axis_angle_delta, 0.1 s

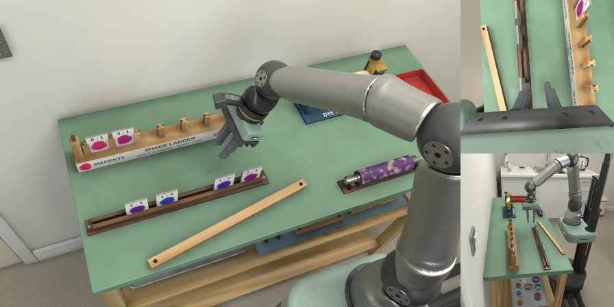R 446 265 127, 0 42 -91, 100 2 1, 28. Base. Camera -55 508 940, 49 -26 -83, -34 -94 10

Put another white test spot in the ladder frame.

position: -2.1 -4.2 -0.8; rotation: -0.97 0.20 -0.12 0.7
base: 0.0 0.0 0.0
